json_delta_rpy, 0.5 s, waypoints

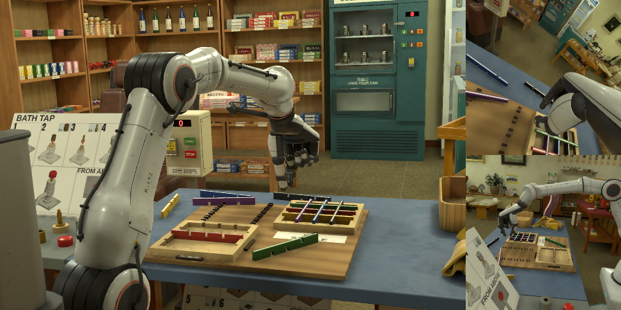R 783 -7 87, -1 1 -100, 100 0 -1, 8, tips 21 45 177, 22 88 178, 9 62 106, -14 57 94, -30 56 85. Base. Camera -547 -558 464, 86 46 -21, 46 -89 -5

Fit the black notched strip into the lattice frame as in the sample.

{"arm": {"position": {"x": 101.3, "y": -18.4, "z": -11.9}, "rotation": {"roll": -0.5, "pitch": -0.3, "yaw": -2.4}, "thumb": {"thumb_x": 0.0, "thumb_y": 0.1, "thumb_z": 0.0}, "index": {"index_x": -0.5, "index_y": 0.6, "index_z": -0.1}, "middle": {"middle_x": 0.3, "middle_y": -0.3, "middle_z": -0.2}, "ring": {"ring_x": 0.0, "ring_y": 0.0, "ring_z": -0.1}, "little": {"little_x": 0.4, "little_y": 0.0, "little_z": 0.2}}, "base": {"forward": -0.3, "left": 0.0, "turn_left": 0.0}}
